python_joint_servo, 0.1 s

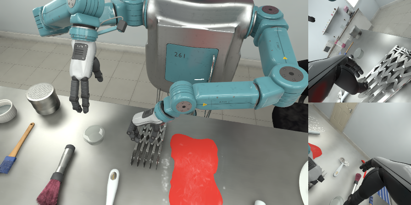R joints 102 55 -63 116 -106 98 -125, 486 -247 277, 0 0 -100, 100 0 0, 96, tips 15 -12 123, 21 106 124, 4 106 125. L joints 92 9 -91 86 84 -49 -15, 476 -111 80, 19 0 -98, -1 100 0, 27, tips 15 -26 124, 21 -68 126, 4 -68 125. Torso joints 312. Camera 854 -2 687, -66 -13 -74, -20 98 0
right.servo_j([1.775, 0.965, -1.091, 2.023, -1.850, 1.704, -2.180])
right.gripper.move(0.096)
right.move_thumb(0.015, -0.012, 0.123)
right.move_index(0.021, 0.106, 0.124)
right.move_middle(0.004, 0.106, 0.125)
left.servo_j([1.614, 0.156, -1.589, 1.507, 1.465, -0.864, -0.262])
left.gripper.move(0.027)
left.move_thumb(0.015, -0.026, 0.124)
left.move_index(0.021, -0.068, 0.126)
left.move_middle(0.004, -0.068, 0.125)
torso.move(0.312)

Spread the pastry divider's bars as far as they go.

right.servo_j([1.775, 0.966, -1.091, 2.024, -1.850, 1.704, -2.179])
left.servo_j([1.578, 0.151, -1.600, 1.474, 1.453, -0.843, -0.294])
